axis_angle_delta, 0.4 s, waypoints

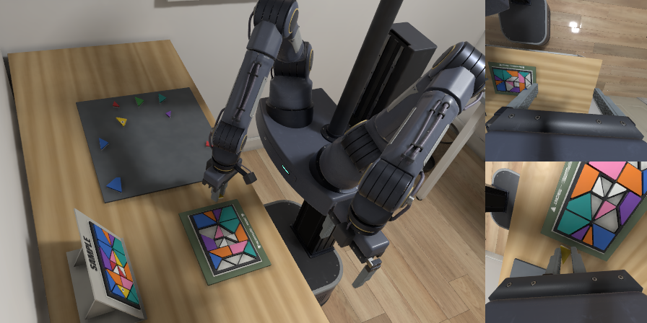R 409 79 51, 0 -1 -100, 88 48 -1, 19. L 330 462 272, 0 0 -100, 0 100 0, 110. Base. Camera 824 749 1000, -40 -57 -71, -89 42 16

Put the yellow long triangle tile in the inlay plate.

right position: 1.4 9.7 -1.1; rotation: 0.15 -0.11 0.98 2.8; gripper: 1.0
left position: 0.0 0.0 0.0
base: 0.0 0.0 0.0
